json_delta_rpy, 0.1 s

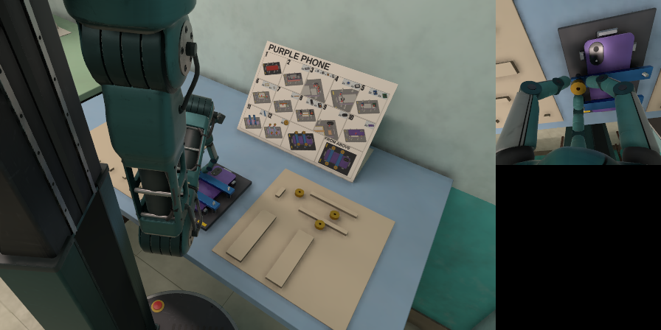R 74 306 58, 0 0 -100, 32 -95 0, 30, tips 0 -23 152, 20 12 152, -20 12 152. Base. Camera 212 -382 719, 0 73 -68, 100 5 6

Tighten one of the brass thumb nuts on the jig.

{"arm": {"position": {"x": -0.6, "y": 0.3, "z": 5.1}, "thumb": {"thumb_x": 0.0, "thumb_y": 1.8, "thumb_z": 0.0}, "index": {"index_x": -2.1, "index_y": -1.0, "index_z": 0.0}, "middle": {"middle_x": 1.5, "middle_y": -1.2, "middle_z": 0.0}}}
